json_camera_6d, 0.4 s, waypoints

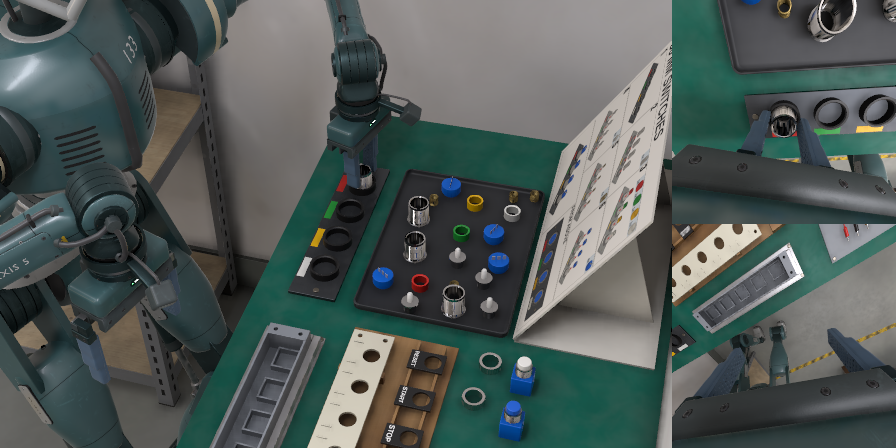R -227 128 1273, 4 73 68, -57 58 -58, 110. L 41 -83 1775, 5 73 68, -56 58 -59, 37. Base. Camera 1195, -4 -73 -68
{"right": {"position": [-0.227, 0.128, 1.273], "rotation": [0.824, 0.361, -0.437, -0.566, 0.584, -0.583], "gripper": 0.110}, "left": {"position": [0.041, -0.083, 1.775], "rotation": [0.826, 0.348, -0.444, -0.562, 0.583, -0.587], "gripper": 0.037}, "base": [0.000, 0.000, 0.000]}

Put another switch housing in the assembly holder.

{"right": {"position": [-0.227, 0.128, 1.273], "rotation": [0.824, 0.361, -0.437, -0.565, 0.584, -0.583], "gripper": 0.110}, "left": {"position": [0.042, -0.099, 1.759], "rotation": [0.826, 0.353, -0.440, -0.561, 0.591, -0.580], "gripper": 0.041}, "base": [0.000, 0.000, 0.000]}
